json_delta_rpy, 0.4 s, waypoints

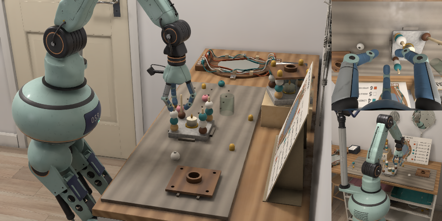R 416 -99 936, -1 1 -100, 51 86 0, 43, tips 0 -30 146, 26 15 147, -26 15 147. Base. Camera 832 -1617 1640, -26 87 -42, 96 27 -3

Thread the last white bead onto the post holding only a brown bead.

{"arm": {"position": {"x": 22.4, "y": -117.8, "z": -79.4}, "rotation": {"roll": -0.5, "pitch": -0.1, "yaw": 0.0}, "grip": 0.31, "thumb": {"thumb_x": 0.0, "thumb_y": 0.1, "thumb_z": -0.8}, "index": {"index_x": 0.2, "index_y": 0.2, "index_z": 0.1}, "middle": {"middle_x": -0.3, "middle_y": 0.5, "middle_z": -0.8}}}
